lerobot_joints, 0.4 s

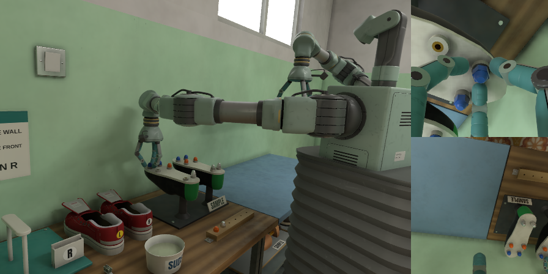R joints 115 22 -75 105 -110 134 132, 379 -59 444, 0 0 -100, 0 100 0, 142, tips 0 -82 147, 71 41 147, -71 41 147. L joints 87 45 -85 48 -129 110 48, 602 471 181, 0 -1 -100, 16 99 -1, 26, tips 0 21 147, 18 -11 147, -18 -10 147. Torso joints 370. Base. Camera -408 834 483, 84 -51 -17, -50 -86 6
{"right_j1.pos": 115.4, "right_j2.pos": 21.6, "right_j3.pos": -74.6, "right_j4.pos": 105.4, "right_j5.pos": -109.5, "right_j6.pos": 134.3, "right_j7.pos": 131.5, "right_grip.pos": 100, "right_thumb_x.pos": 0.0, "right_thumb_y.pos": -81.8, "right_thumb_z.pos": 146.7, "right_index_x.pos": 70.7, "right_index_y.pos": 40.8, "right_index_z.pos": 146.7, "right_middle_x.pos": -70.7, "right_middle_y.pos": 40.8, "right_middle_z.pos": 146.7, "left_j1.pos": 86.8, "left_j2.pos": 45.4, "left_j3.pos": -85.1, "left_j4.pos": 48.4, "left_j5.pos": -128.6, "left_j6.pos": 109.8, "left_j7.pos": 48.0, "left_grip.pos": 18, "left_thumb_x.pos": 0.0, "left_thumb_y.pos": 20.7, "left_thumb_z.pos": 146.7, "left_index_x.pos": 18.1, "left_index_y.pos": -10.7, "left_index_z.pos": 146.9, "left_middle_x.pos": -18.1, "left_middle_y.pos": -10.3, "left_middle_z.pos": 146.8, "t1.pos": 370.3, "forward.pos": 0.0, "left.pos": 0.0, "turn_left.pos": 0.0}

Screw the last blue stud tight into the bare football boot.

{"right_j1.pos": 115.4, "right_j2.pos": 21.6, "right_j3.pos": -74.6, "right_j4.pos": 105.4, "right_j5.pos": -109.5, "right_j6.pos": 134.3, "right_j7.pos": 131.5, "right_grip.pos": 100, "right_thumb_x.pos": 0.0, "right_thumb_y.pos": -81.8, "right_thumb_z.pos": 146.7, "right_index_x.pos": 70.7, "right_index_y.pos": 40.8, "right_index_z.pos": 146.8, "right_middle_x.pos": -70.7, "right_middle_y.pos": 40.8, "right_middle_z.pos": 146.8, "left_j1.pos": 86.9, "left_j2.pos": 45.5, "left_j3.pos": -85.5, "left_j4.pos": 48.6, "left_j5.pos": -128.1, "left_j6.pos": 109.7, "left_j7.pos": 44.7, "left_grip.pos": 11, "left_thumb_x.pos": 0.0, "left_thumb_y.pos": 15.7, "left_thumb_z.pos": 146.8, "left_index_x.pos": 13.1, "left_index_y.pos": -7.7, "left_index_z.pos": 146.9, "left_middle_x.pos": -13.1, "left_middle_y.pos": -7.3, "left_middle_z.pos": 146.8, "t1.pos": 370.3, "forward.pos": -0.1, "left.pos": -0.2, "turn_left.pos": 0.0}
